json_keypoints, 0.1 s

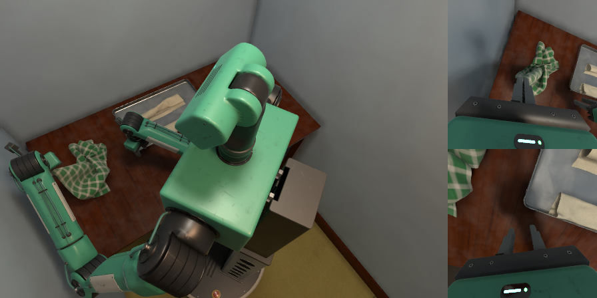R 487 -132 891, 0 0 -100, -2 -100 0, 34. L 660 141 1046, 37 -23 -90, -38 -92 8, 2. Base. Camera -5 300 1996, 13 -48 -87, -91 -41 9
{"right": {"points": [486.7, -131.6, 1010.9, 487.6, -104.9, 890.9, 486.8, -158.4, 890.9]}, "left": {"points": [615.4, 168.8, 1153.6, 655.8, 130.9, 1046.6, 664.2, 151.2, 1044.9]}, "base": [0.0, 0.0, 0.000]}

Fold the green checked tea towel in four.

{"right": {"points": [486.5, -131.6, 1011.0, 487.4, -104.7, 891.0, 486.6, -158.2, 891.0]}, "left": {"points": [616.6, 164.3, 1162.3, 660.4, 124.0, 1057.4, 669.2, 145.3, 1055.5]}}
